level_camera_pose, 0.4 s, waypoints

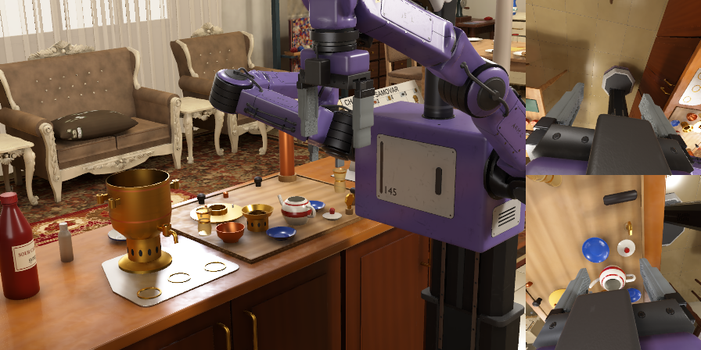R 157 586 2029, 0 100 0, 70 0 -72, 84. L 97 275 1094, 0 100 0, -68 0 74, 94. Base. Camera 1684, -1 29 96, 100 3 0
R539647757500600500570500428084 L524569523500600500432500574094 B500500500

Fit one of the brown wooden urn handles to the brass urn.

R562656769501600500569500428084
